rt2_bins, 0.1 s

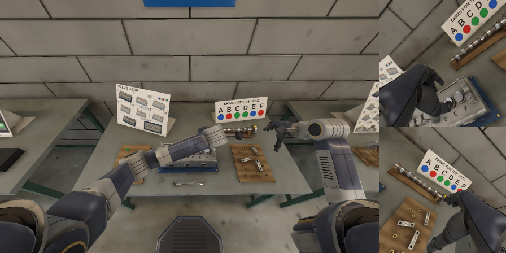R 467 -391 247, 0 0 -100, 100 0 0, 96, tips 15 -12 123, 21 106 124, 4 106 125, -13 107 122, -28 104 102. L 483 -97 192, 0 1 -100, -100 -1 0, 25, tips 15 -19 124, 15 -75 125, 7 -43 74, -10 -40 66, -21 -39 60. Base. Head 0 49. Camera 112 -2 742, 66 0 -75, 0 -100 0

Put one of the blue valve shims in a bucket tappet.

0 128 128 128 128 128 128 0 128 128 128 128 128 128 128 128 128 128 128 128 128 128 128 128 128 128 128 128 128 187 128 128 128 128 128 128 128 128 128 128 128 128 128 128 128 128 128 128 128 128
